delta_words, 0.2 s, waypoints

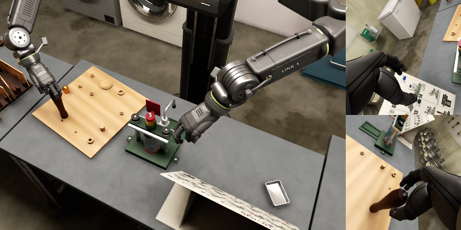R -405 822 700, 0 100 0, 69 0 -73, 49, tips 13 8 104, 20 70 106, 5 70 105, -8 34 56, -17 33 50. L 59 664 424, 0 100 0, 92 0 39, 50, tips 12 -8 104, 20 -70 106, 5 -71 105, -8 -34 56, -18 -33 50. Base. Camera 985, 2 81 59, 100 -2 0

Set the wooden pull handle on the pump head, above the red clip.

R down 15 tipaway 0 close 1t500500500i500500500m500500500r500500499l500500500 L right 0 close 1t500500500i500501500m500500500r500500500l500500500 B500500500
